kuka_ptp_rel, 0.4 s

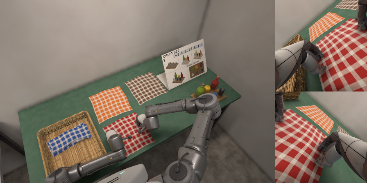R joints 65 67 -93 108 -146 43 -103, 564 -268 16, -1 0 -100, 99 14 -1, 32, tips 15 28 133, 25 77 135, 6 76 135, -12 73 132. L joints 43 13 -75 103 8 -99 95, 531 -66 17, -2 -1 -100, -99 -15 2, 33, tips 15 -28 134, 25 -79 136, 7 -76 135, -12 -73 131. Torso joints 763. Base. Camera 1 -39 1165, 59 -22 -78, -36 -93 -1

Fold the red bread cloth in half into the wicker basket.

R: PTP_REL {A1 -0.21, A2 0.29, A3 0.13, A4 0.67, A5 -0.39, A6 0.33, A7 0.32}
R: GRIP(29.3)
R: SET_thumb({thumb_x 0.5, thumb_y -1.5, thumb_z 1.1})
R: SET_index({index_x 0.2, index_y 2.1, index_z -0.2})
R: SET_middle({middle_x -0.1, middle_y -1.6, middle_z 0.1})
R: SET_ring({ring_x 0.0, ring_y -1.5, ring_z 0.0})
L: PTP_REL {A1 -0.20, A2 -0.14, A3 -0.12, A4 0.39, A5 -0.25, A6 -0.46, A7 0.12}
L: GRIP(28.0)
L: SET_thumb({thumb_x 0.5, thumb_y -1.1, thumb_z 0.3})
L: SET_index({index_x 0.2, index_y -1.8, index_z -0.4})
L: SET_middle({middle_x 0.0, middle_y 3.2, middle_z 0.0})
L: SET_ring({ring_x 0.0, ring_y 1.2, ring_z 0.0})
